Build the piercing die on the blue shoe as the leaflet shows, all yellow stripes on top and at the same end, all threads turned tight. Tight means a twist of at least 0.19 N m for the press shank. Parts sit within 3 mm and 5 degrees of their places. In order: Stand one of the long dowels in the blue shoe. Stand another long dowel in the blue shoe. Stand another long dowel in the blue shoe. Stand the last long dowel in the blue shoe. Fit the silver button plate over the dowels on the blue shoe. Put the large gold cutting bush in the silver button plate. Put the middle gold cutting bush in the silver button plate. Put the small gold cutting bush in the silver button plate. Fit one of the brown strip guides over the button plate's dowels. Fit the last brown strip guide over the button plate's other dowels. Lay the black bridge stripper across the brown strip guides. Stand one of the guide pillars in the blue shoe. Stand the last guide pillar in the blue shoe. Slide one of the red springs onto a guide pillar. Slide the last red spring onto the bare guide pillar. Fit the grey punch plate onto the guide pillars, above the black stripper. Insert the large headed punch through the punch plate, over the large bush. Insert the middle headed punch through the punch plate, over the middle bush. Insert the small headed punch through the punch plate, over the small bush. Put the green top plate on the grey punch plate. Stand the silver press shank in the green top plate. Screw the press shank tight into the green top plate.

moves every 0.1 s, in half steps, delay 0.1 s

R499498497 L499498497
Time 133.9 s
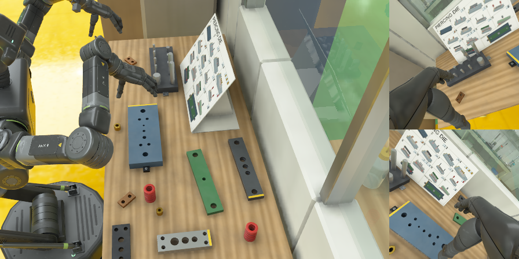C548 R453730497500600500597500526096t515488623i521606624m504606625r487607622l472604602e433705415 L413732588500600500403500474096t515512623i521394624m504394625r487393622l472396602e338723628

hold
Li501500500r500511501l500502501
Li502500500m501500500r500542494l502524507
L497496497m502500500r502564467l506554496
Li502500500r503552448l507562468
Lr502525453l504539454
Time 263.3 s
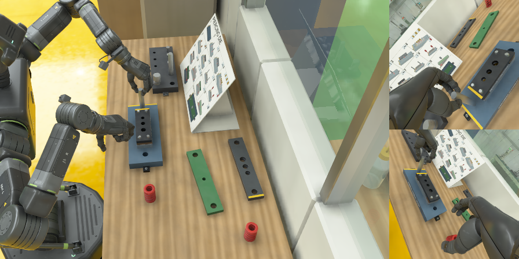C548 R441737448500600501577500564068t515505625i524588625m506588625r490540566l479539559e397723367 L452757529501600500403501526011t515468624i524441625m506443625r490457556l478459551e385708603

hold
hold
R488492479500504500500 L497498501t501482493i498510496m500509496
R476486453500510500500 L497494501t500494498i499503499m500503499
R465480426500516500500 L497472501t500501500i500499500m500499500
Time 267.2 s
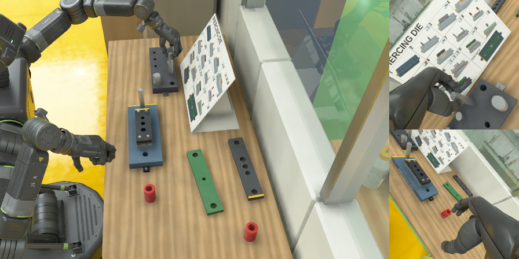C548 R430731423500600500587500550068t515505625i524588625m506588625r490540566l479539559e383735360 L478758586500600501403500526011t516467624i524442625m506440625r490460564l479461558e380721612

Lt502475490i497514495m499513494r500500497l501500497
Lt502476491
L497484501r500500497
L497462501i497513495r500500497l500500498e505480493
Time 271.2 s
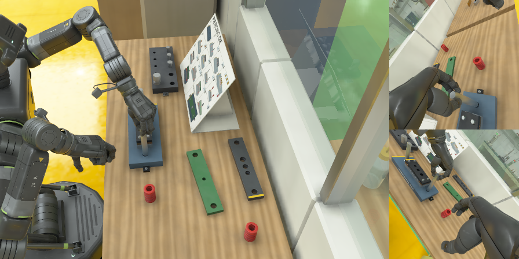C548 R430731423500600500587500550068t515505625i524588625m506588625r490540566l479539559e383735360 L459751474503600498429503570010t515466624i525443625m506440625r490457556l478458551e406706563

L497506503
L497506501
L497506501e500496494
L496506501
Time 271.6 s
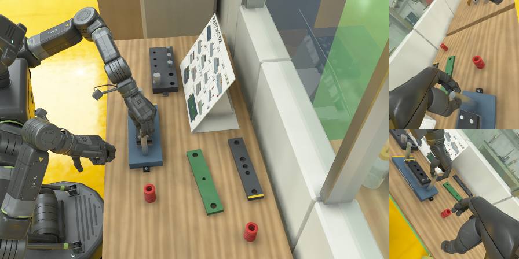C548 R430731423500600500587500550068t515505625i524588625m506588625r490540566l479539559e383735360 L459754474503600498429503570010t515466624i525443625m506440625r490457556l478458551e407707564

L497506501
L497504501
L497506501
L497506501
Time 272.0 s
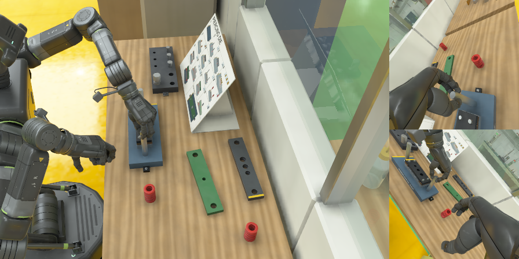C548 R430731423500600500587500550068t515505625i524588625m506588625r490540566l479539559e383735360 L458756474503600498429503570010t515466624i525443625m506440625r490457556l478458551e407707564

L497506501
L497504501
Lt503477491i496514494m500514493
hold
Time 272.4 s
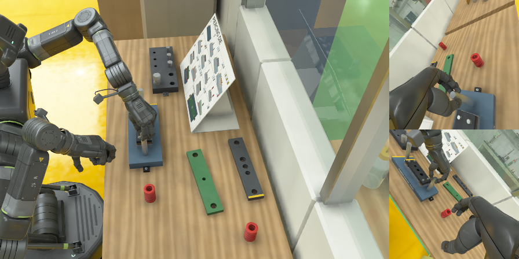C548 R430731423500600500587500550068t515505625i524588625m506588625r490540566l479539559e383735360 L459758474503600498429503570010t515466624i525443625m506440625r490457556l478458551e407708564

hold
R515514505t500504500i500496500m500496500 L497498503t501488496i499507497m500507497
R537534509 L497494503t500499500i501500500m499500500
R562556516t500501500i500499500m500499500 L497474501t500501500i501499500m500499500
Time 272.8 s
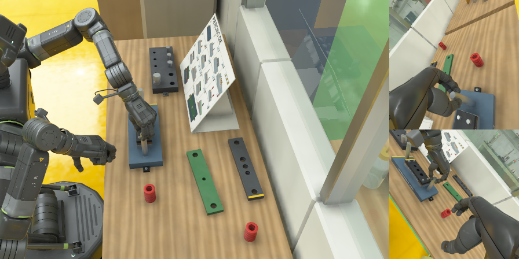C548 R432733424500600500587500550065t515507625i524586625m506587625r490540566l479539559e383736360 L458758474503600498429503570011t515467624i524442625m506440625r490457556l478458551e407708564

R578570519t500510499i500495500m500495499r500500499l500500499 L495452507t500501500i500498500m500498500
R586578520501500498500t500501500i500499500m500499500r499500500l500500501 L482440534500494500500t500501500i500498500m500498500
R586582520t500508500i500495500m500495500r500500499l500500499 L467446569500488500500t500503500i500494500m500496500r500501501l500501501e468462554
R584582521t500496500i500501500m500501500r500500501l500500501 L451460597500484500500t500509500i500489500m500491500r500501502l500500503e453464585
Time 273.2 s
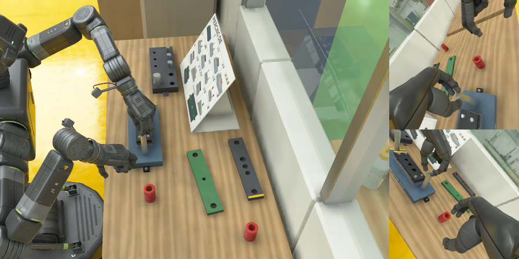C548 R449748427499600500587501550056t515512624i524583625m506583625r490540566l479539559e386735361 L457749478503600498427503568015t515469624i524440625m506437625r490457556l478458551e403703570

R577580521t500497500m500501500 L442472615500482500500t500507500m501493500r500502506l500501504e441470600
R562570516 L437484624501480503500i499494500r500501504l501503504e434480604
R545556512 L437486624501480503500l501502505e426488601
R526546505 L437488624501480503500t500501500r500502503e421498597
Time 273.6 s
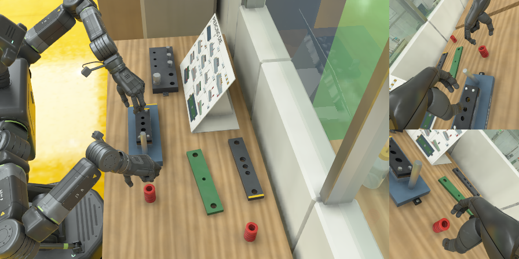C548 R463764430499600500587501550059t515510624i524583625m506584625r490540566l478539560e391733363 L445744501503600499419503558031t515476624i524430625m506430625r490459561l478460556e390698591

R511534504 L437488624501480503500r500502503e413506595
R501516503 L440488623501480503500r500501503l500500502e410512587
L439488625501482503500e404520580
L438488627501482503500r500499501e394528579
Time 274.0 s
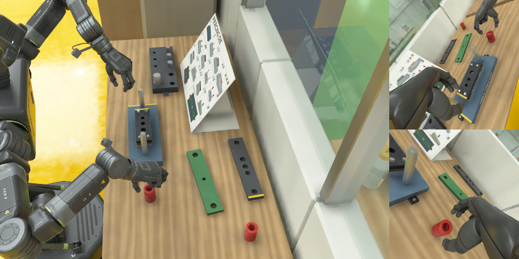C548 R466770431500600500587500550059t515510624i524584625m506584625r490540567l478539560e391734363 L433741526503600499411503546032t515477624i524430625m507430625r490461564l478461559e370701610

L437490624501480503500r500499501
L440488623501480504500r500499501
L440486623501480503500r500500501
L440488623501482503500r500500501
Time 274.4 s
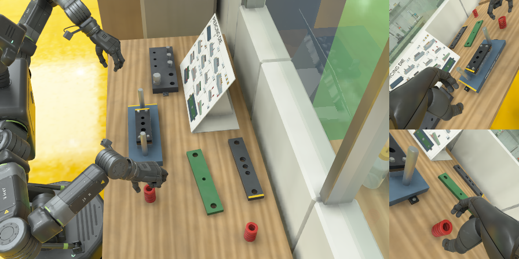C548 R466770431500600500587500550059t515510624i524584625m506584625r490540567l478539560e391734363 L421739551502600499406502534032t515477624i524430625m507430625r490460565l478461560e348710623

L441490619501482503500e399554528
L451490602501484503500e416544517
L461492580501488503500
R500500500 L472494560501490503500
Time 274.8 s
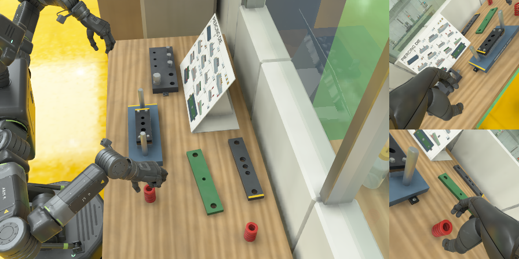C548 R466770431500600500587500550059t515510624i524584625m506584625r490540567l478539560e391734363 L410737573502600499402502522032t515477624i524430625m507430625r490460566l478461560e330720627

L481496542
L490498522501496503500
L497498508
L499498502
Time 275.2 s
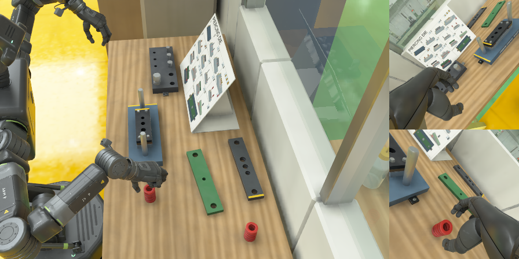C548 R466770431500600500587500550059t515510624i524584625m506584625r490540567l478539560e391734363 L406737580501600499402501518032t515477624i524430625m507430625r490460566l478461560e326723628

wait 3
R500498500
R502498501 L502500501
hold
hold
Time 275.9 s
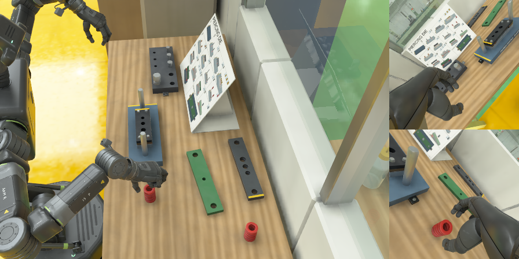C548 R466770431500600500587500550059t515510624i524584625m506584625r490540567l478539560e391734363 L407737580500600499402500518032t515477624i524430625m507430625r490460566l478461560e327723628

L500498500
hold
hold
R499514502502498501500t500505500i500495500m500495500
R497528503
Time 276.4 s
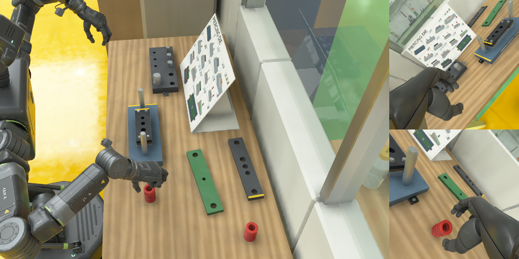C548 R466771431500600500587500550058t515510625i524583625m506583625r490540567l478539560e391734363 L407737580500600499402500518032t515477624i524430625m507430625r490460566l478461560e327723628

R497536501t500505500i500495500m500495500
R497530501t500504500i500495500m500495500
R500518500t500504500i500495500m500495500
Rt500504500i500495500m500495500
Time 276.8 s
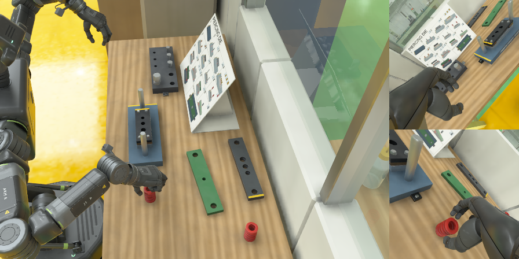C548 R466777431500600501586500551045t515516625i524576625m506576625r490540567l478539560e391735363 L407737580500600499402500518032t515477624i524430625m507430625r490460566l478461560e327723628

R500500500t500504500i500495500m500495500
Rt500504500i500495500m500495500
Rt500504500i500495500m500495500
Rt500505500i500495500m500495500
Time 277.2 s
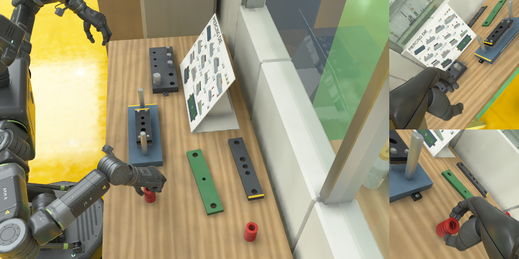C548 R466777431500600501586500550034t515521625i524570626m506570625r490540567l478539560e391735363 L407737580500600499402500518032t515477624i524430625m507430625r490460566l478461560e327723628

Rt500501500i500499500m501500500
Rt500506499i499497499m500498499r500500499l501500499
Rt501513497i499494498m500495498r500500497l501500497
Rt501518496i499491498m499492497
Rr500500497l501500497
Rt501517496i499490498m500491498r500500497l501500497
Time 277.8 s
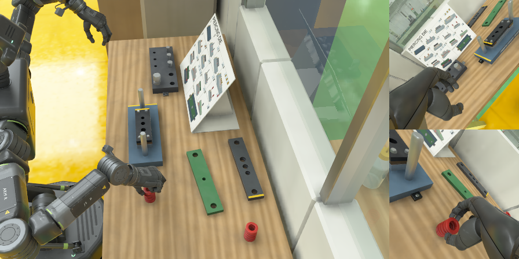C548 R466777431500600501586500550032t515523624i524569625m506569625r490540564l479539557e391735363 L407737580500600499402500518032t515477624i524430625m507430625r490460566l478461560e327723628

Rr500500497
R499486502r500500497l500500498
R499466504t502518496r500500497l500500498
R497440514
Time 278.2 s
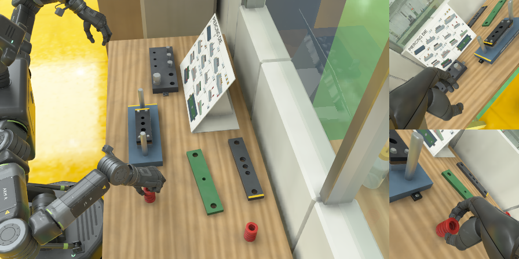C548 R466776431500600501586500550031t515522624i524568625m507569626r490540560l479539554e391735363 L407737580500600499402500518032t515477624i524430625m507430625r490460566l478461560e327723628

R494422528m499492497r500501497l500501498
R491410550
R487410572e551450531
R486412588498500499500e560436540
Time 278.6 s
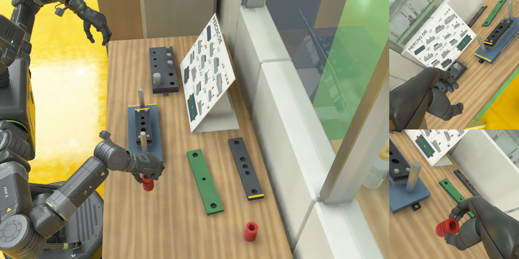C548 R465760439500600501586500550031t515522624i524568625m506568625r491541557l479540552e398728367 L407737580500600500402500518032t515477624i524430625m507430625r490460566l478461560e327723628

R483418596r499501499l500501499e561428549
R482426600
R482430598
R483440590r500502499l500501499
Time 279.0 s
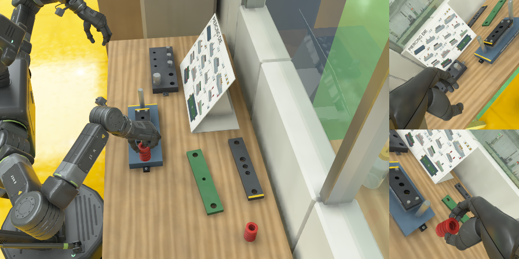C548 R461745458500600500586500550031t515522624i524568625m506568625r490541557l478541551e410714378 L407737580500600499402500518032t515477624i524430625m507430625r490460566l478461560e327723628

R487456574
R490478554
R494502530
R495512513
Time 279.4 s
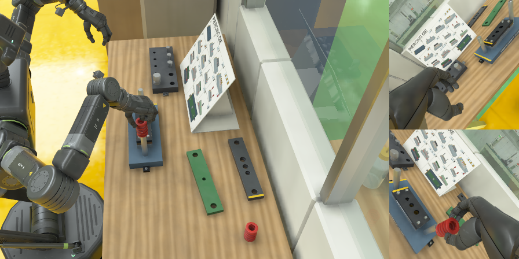C548 R459738472500600499586500550031t515522624i524568625m506568625r490543556l478542551e416708386 L407737580500600499402500518032t515477624i524430625m507430625r490460566l478461560e327723628

R497508503
hold
hold
hold
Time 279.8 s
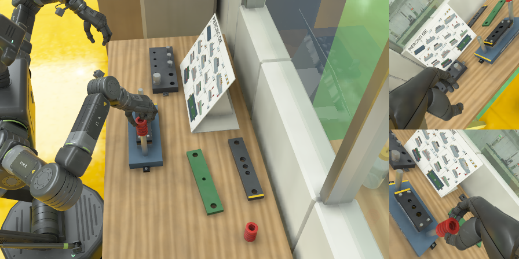C548 R459739473500600500586500550031t515522624i524568625m506568625r490543556l478542550e417708386 L407737580500600499402500518032t515477624i524430625m507430625r490460566l478461560e327723628

hold
hold
R499498497
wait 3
R500496500502500501500
hold
R501498498501500503500
R499502497
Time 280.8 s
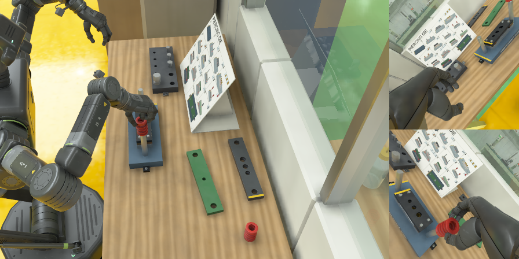C548 R459739473500600501586500550031t515522624i524568625m506568625r490543556l478542550e417708386 L407737580500600499402500518032t515477624i524430625m507430625r490460566l478461560e327723628

R498512499
R498524499
R498538499e500512494
R499550497e497512490
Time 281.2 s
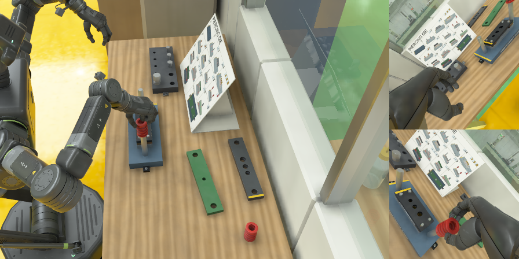C548 R459743473499600501586501550031t515522624i524568625m506568625r490543556l478542550e417710385 L407737580500600499402500518032t515477624i524430625m507430625r490460566l478461560e327723628

R498558499
R498564499
R498566499
R499562497
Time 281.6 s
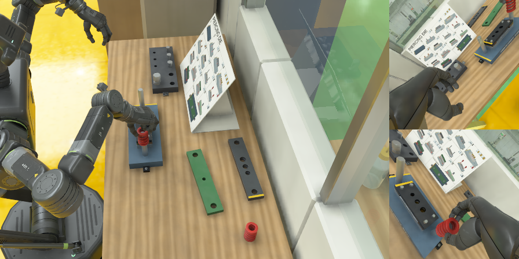C548 R459756473499600500586501550031t515522624i524568625m506568625r490543556l478542550e418715384 L407737580500600499402500518032t515477624i524430625m507430625r490460566l478461560e327723628

R498556499
R498548499
R498534499
R499522497
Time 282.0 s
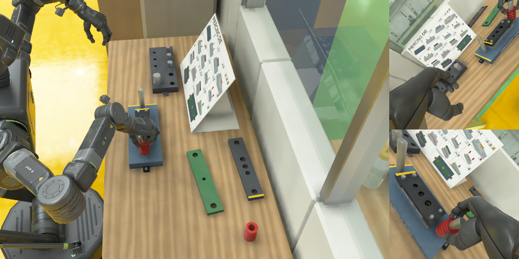C548 R459767473499600500586501550031t515522624i524568625m506568625r490543556l478542550e419719384 L407737580500600499402500518032t515477624i524430625m507430625r490460566l478461560e327723628

R499508497
R498502499
hold
hold
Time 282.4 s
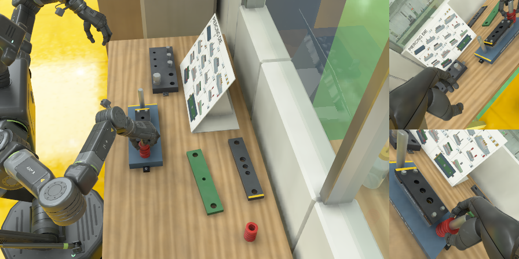C548 R459770473499600501586501550031t515522624i524568625m506568625r490543556l478542550e419720383 L407737580500600499402500518032t515477624i524430625m507430625r490460566l478461560e327723628

hold
R498498499500498500500t501509498i499495499m500496499
R498496499501496498500t500499500i500499500m500499500
R499496497500500500500i500501500m500501500
R499492497500502500500t500499500i500502500m500502500
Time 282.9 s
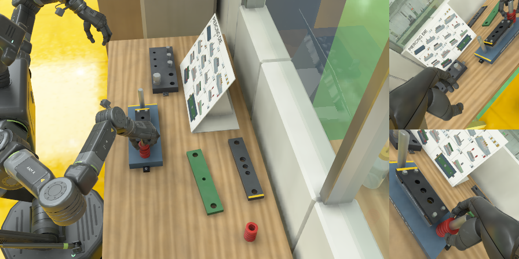C548 R459770473500600501586500552033t515520625i524569626m506569626r490543556l478542550e418720383 L407737580500600499402500518032t515477624i524430625m507430625r490460566l478461560e327723628

R498474499t500499500i500503500m500503500e497482503
R498452499500502500500t500498500i500503500m500503500
R500426500t500493500i500509500m500509500r500499504l500499503
R496410494500500500500t500495500
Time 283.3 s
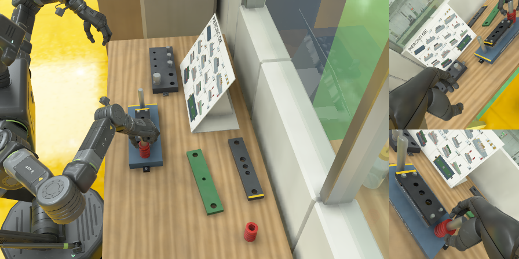C548 R459763473499600501587500550038t515519625i524572626m506572626r490543556l478542551e418716384 L407737580500600499402500518032t515477624i524430625m507430625r490460566l478461560e327723628

R480402474500494500500r500498507l501498506
R461408448500488500500i500501500l500499503
R446426426501486498500r500500503l501498503
R436446416500484500500r500500502l501499503
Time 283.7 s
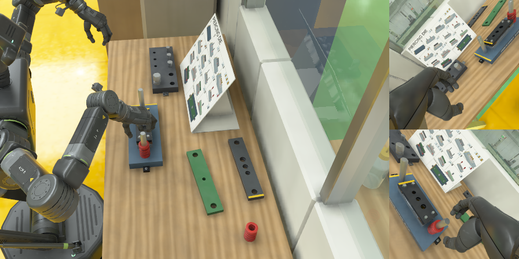C548 R454745467500600501584500554050t515514625i524579626m506579626r490541563l478540556e410715377 L407737580500600499402500518032t515477624i524430625m507430625r490460566l478461560e327723628

R443462422498486499500r500500502
R454474437498488499500
R467482454497490501500r500500502l500500501
R477488469499492502500r500499501l500500501
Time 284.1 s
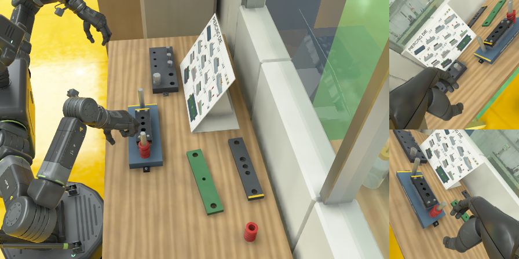C548 R443737452501600501578499562050t515514625i524579626m506579626r490541565l479539559e399721368 L407737580500600499402500518032t515477624i524430625m507430625r490460566l478461560e327723628

R488492485
hold
R498498499
hold
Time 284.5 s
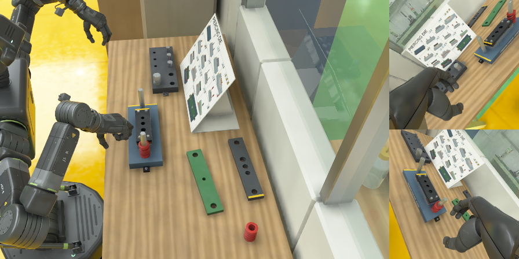C548 R441736449500600500577499564050t515514625i524579626m506579626r490540566l479539559e398723367 L407737580500600499402500518032t515477624i524430625m507430625r490460566l478461560e327723628

hold
B502497499
B507490496
B515479492
B523467487
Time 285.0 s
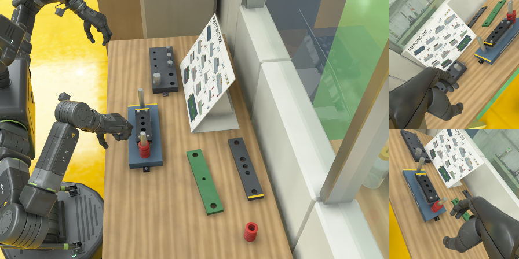C548 R442735447501600500577499563050t515514625i524579626m506579626r490540566l479539559e400723363 L409737578501600499402501518032t515477624i524430625m507430625r490460566l478461560e332723625

B529458483
B533451481
B535447480
B535447480
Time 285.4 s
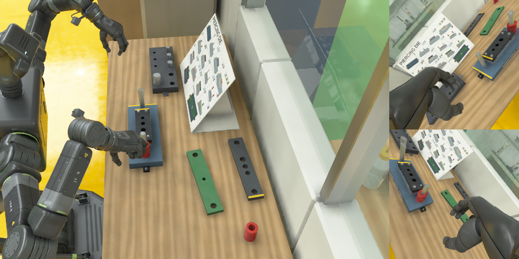C548 R458736426500600501580500559050t515514625i524579626m506579626r490540566l479539559e411723344 L431737559500600499403500523032t515477624i524430625m507430625r490460566l478461560e357723609

B534450480
B531455482
B527462485
B520472489
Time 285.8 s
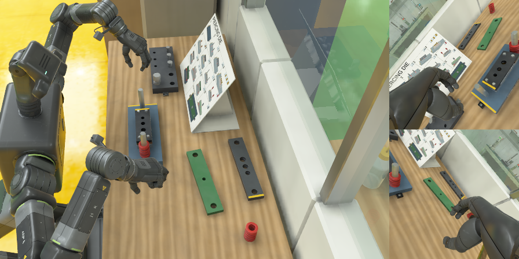C548 R471736405500600501583500555050t515514625i524579626m506579626r490540566l479539559e419723329 L451737539500600500404500528032t515477624i524430625m507430625r490460566l478461560e377723595

R494496506 B512482493
hold
hold
hold
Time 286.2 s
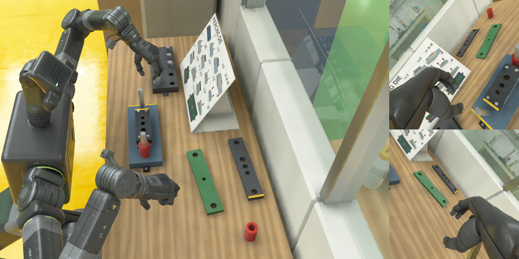C548 R477737395500600501585500553050t515514625i524579626m506579626r490540566l479539559e423722320 L460737529500600500405500530032t515477624i524430625m507430625r490460566l478461560e386723588

hold
hold
hold
hold
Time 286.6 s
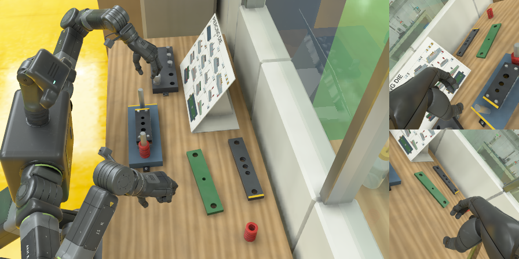C548 R476736396500600500584500553050t515514625i524579626m506579626r490540566l479539559e423723320 L460737530500600499405500530032t515477624i524430625m507430625r490460566l478461560e387723588

hold
R523508502t500499500i500501500 L486482523500494500500
R551518501t500495500i500505500m500505500 L469466544500488500500
R580530501500502500500 L443454565500480500500
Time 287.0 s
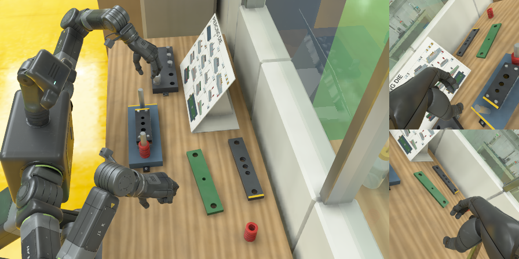C548 R479737396500600501585500553050t515514625i524579626m506580626r490540566l479539559e425722321 L458735533500600499404500528032t515477624i524430625m507430625r490460566l478461560e384724588

R601538504 L422450576500476500500
R613544504 L403452582500472500500
R611542503498502499500e551486529 L399460577502472501500
R589534502 L415472559501478503500
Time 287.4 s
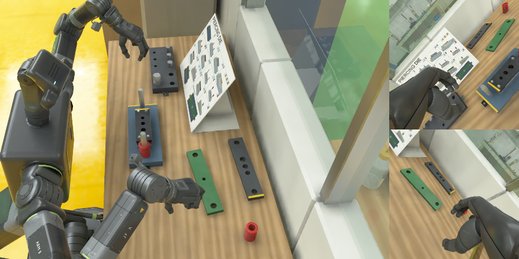C548 R497744396500600501585500553059t515510625i524584626m506584626r490540566l479539559e432722324 L444726546501600499401501513032t515477624i524430625m507430625r490460566l478461560e376730589

R564524499 L441482541501486503500
R549518498 L455486531501488503500
R547516500501502498500 L458486528502488501500
R546516501 L459488526502490501500
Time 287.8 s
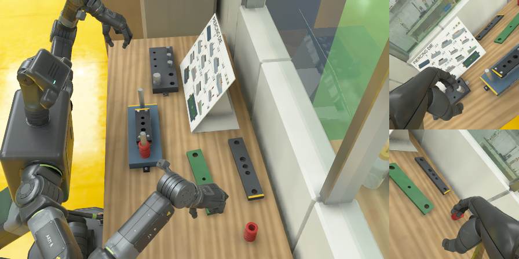C548 R513751397499600500585501552059t515510625i524584626m506584626r490540566l479539559e441720330 L429722557501600500400501500032t515477624i524430625m507430625r490460566l478461560e370736588

R546518501 L464492523499492502500
R544516501 L472492520499492502500
R542516500 L474494519
R543516498 L475494517502494501500
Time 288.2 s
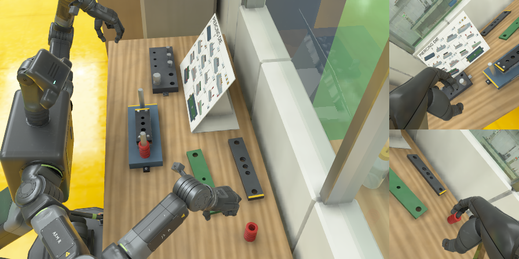C548 R523754397500600500586500552059t515510625i524584626m506584626r490540566l479539559e446721333 L422720562500600499400500493032t515477624i524430625m507430625r490460566l478461560e365737588

R542516500501502498500 L475494517500494500500
R557522501e530498528 L475500517500492500500
R580534501e545500541 L475506517500492500500e437498480
R587544501500502500500 L480508514e439498481
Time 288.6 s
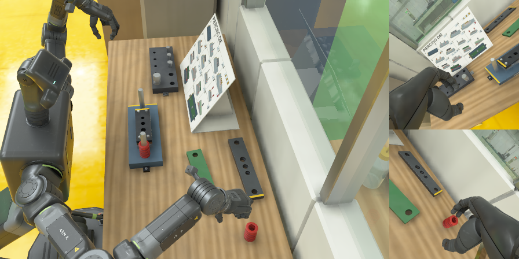C548 R533759397500600500586500551059t515510625i524584626m506584626r490540566l479539559e453721339 L417720565500600499401500489032t515477624i524430625m507430625r490460566l478461560e356737585

R574546501 L489506507502498501500
R551538499
R528534499
R509526499
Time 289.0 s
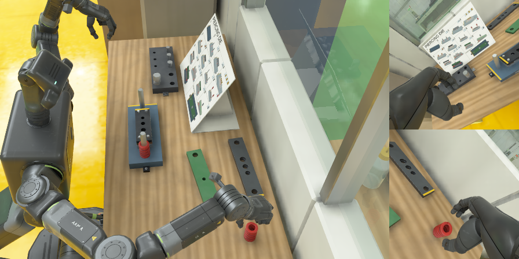C548 R547768398499600500586500550059t515510625i524584626m506584626r490540566l479539559e460725346 L416721567500600500401500487032t515477624i524430625m507430625r490460566l478461560e352737584

hold
hold
R499498497
hold
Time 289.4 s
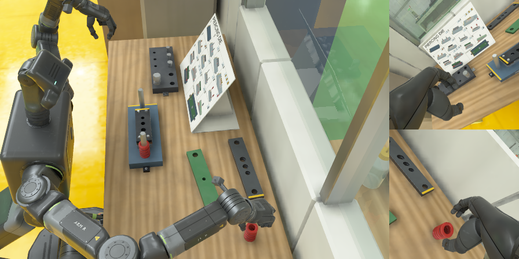C548 R548770398500600500587500550059t515510625i524584626m506584626r490540566l479539559e460725346 L415721567500600500401500487032t515477624i524430625m507430625r490460566l478461560e352737584

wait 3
L499496497
hold
L499498497
hold
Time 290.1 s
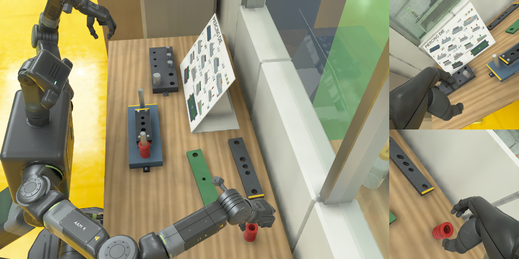C548 R548770398500600500587500550059t515510625i524584626m506584626r490540566l479539559e460725346 L415721567500600500401500487032t515477624i524430625m507430625r490460566l478461560e352737584

hold
R498512495t500503500i500498500m500497500
R496526492t500506500i500496500m500495500
R496536492i500495500m500495500
R497532497t500505500i500495500m500495500
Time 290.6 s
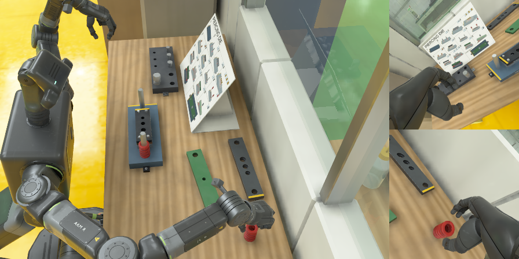C548 R547774397500600500587500550053t515513625i524581626m506581626r490540566l479539559e459727345 L415721567500600500401500487032t515477624i524430625m507430625r490460566l478461560e352737584

R498518499t500504500i500494500m500495500
R500506500t500504500i500494500m500495500
Rt500504500i500494500m500495500
Rt500504500i500493500m500494500
